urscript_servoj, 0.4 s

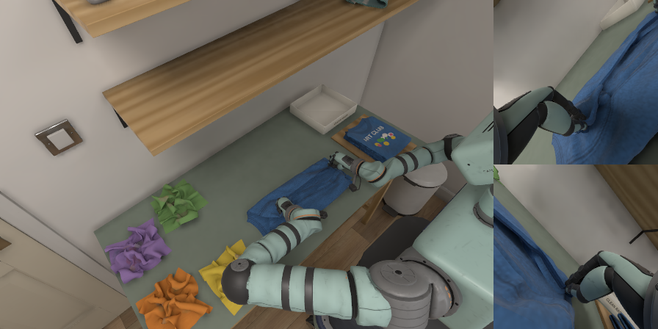R joints 36 47 -60 118 1 -85 110, 506 -151 807, 53 0 -85, 85 -1 53, 0, tips 12 32 103, 18 38 104, 3 37 104. L joints 72 61 -92 127 33 -80 122, 469 146 817, 20 -3 -98, -97 15 -20, 0, tips 12 -31 105, 18 -41 105, 4 -42 106. Torso joints 216. Base. Camera 127 509 1720, 52 -35 -78, -63 -78 -7
servoj([0.6342, 0.8214, -1.0539, 2.0635, 0.0152, -1.4751, 1.9275]) # right
rq_move(255) # right
set_thumb([0.012, 0.032, 0.103]) # right
set_index([0.018, 0.038, 0.104]) # right
set_middle([0.003, 0.037, 0.104]) # right
servoj([1.2540, 1.0616, -1.5982, 2.2091, 0.5811, -1.3959, 2.1244]) # left
rq_move(255) # left
set_thumb([0.012, -0.031, 0.105]) # left
set_index([0.018, -0.041, 0.105]) # left
set_middle([0.004, -0.042, 0.106]) # left
set_torso([0.216])
set_base([0.000, 0.000, 0.0000])

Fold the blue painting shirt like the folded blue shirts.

servoj([0.6097, 0.8211, -1.0580, 2.0797, -0.0049, -1.4865, 1.9335]) # right
set_thumb([0.017, 0.064, 0.085]) # right
set_index([0.014, 0.016, 0.090]) # right
set_middle([0.005, 0.026, 0.097]) # right
servoj([1.2296, 1.0615, -1.6004, 2.2313, 0.5625, -1.4226, 2.1426]) # left
set_thumb([0.018, -0.068, 0.084]) # left
set_index([0.014, -0.017, 0.091]) # left
set_middle([0.004, -0.027, 0.097]) # left
